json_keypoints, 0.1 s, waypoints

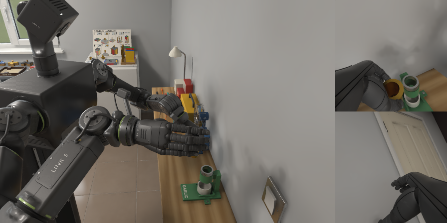R 541 -181 500, 80 54 -24, 60 -71 38, 81, tips 13 -10 103, 18 89 104, 3 90 105, -11 90 102, -24 88 86. L 515 161 184, 15 -43 -89, -94 -34 0, 20, tips 13 -16 104, 13 -59 105, 5 -38 53, -8 -35 48, -18 -35 43. Base. Camera 597 -603 791, -22 84 -50, 97 26 1
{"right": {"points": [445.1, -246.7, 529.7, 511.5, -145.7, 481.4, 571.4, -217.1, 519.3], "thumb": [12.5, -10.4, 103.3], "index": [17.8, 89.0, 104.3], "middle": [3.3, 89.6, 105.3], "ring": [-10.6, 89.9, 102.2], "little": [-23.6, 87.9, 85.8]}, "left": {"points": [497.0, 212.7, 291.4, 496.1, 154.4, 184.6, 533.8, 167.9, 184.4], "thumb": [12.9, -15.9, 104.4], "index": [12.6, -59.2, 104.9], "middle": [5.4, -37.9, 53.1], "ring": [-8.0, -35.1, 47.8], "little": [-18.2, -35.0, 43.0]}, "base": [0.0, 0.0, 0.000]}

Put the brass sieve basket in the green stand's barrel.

{"right": {"points": [444.9, -246.5, 529.7, 511.2, -145.5, 481.5, 571.1, -216.8, 519.6]}, "left": {"points": [547.7, 174.3, 311.4, 554.8, 118.9, 204.5, 578.1, 127.4, 204.5], "thumb": [14.0, -24.8, 103.3], "index": [13.7, -50.1, 103.2], "middle": [5.4, -38.0, 53.1], "ring": [-9.0, -36.1, 46.8], "little": [-18.0, -35.0, 42.9]}, "base": [-0.1, 0.3, 0.000]}
